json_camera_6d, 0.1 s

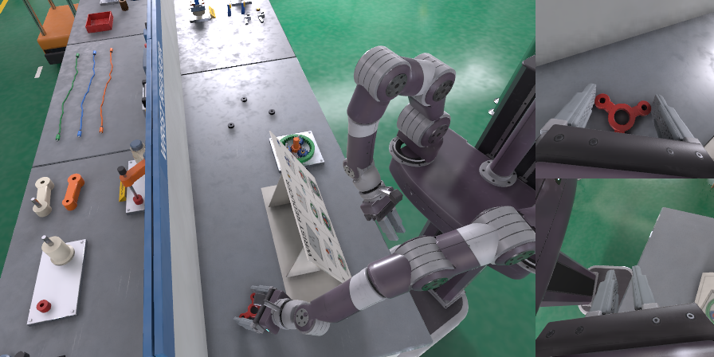R 353 148 974, 52 83 22, -72 55 -42, 24. L -52 344 954, -68 12 72, 45 -71 54, 83. Base. Camera 974, -4 -63 -77
{"right": {"position": [0.353, 0.148, 0.974], "rotation": [0.467, -0.061, -0.882, -0.719, 0.555, -0.419], "gripper": 0.024}, "left": {"position": [-0.052, 0.344, 0.954], "rotation": [-0.579, -0.696, -0.424, 0.452, -0.707, 0.544], "gripper": 0.083}, "base": [0.000, 0.000, 0.000]}

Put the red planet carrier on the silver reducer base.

{"right": {"position": [0.353, 0.148, 0.974], "rotation": [0.467, -0.061, -0.882, -0.719, 0.555, -0.419], "gripper": 0.024}, "left": {"position": [-0.052, 0.336, 0.944], "rotation": [-0.580, -0.696, -0.424, 0.452, -0.708, 0.543], "gripper": 0.073}, "base": [0.000, 0.000, 0.000]}
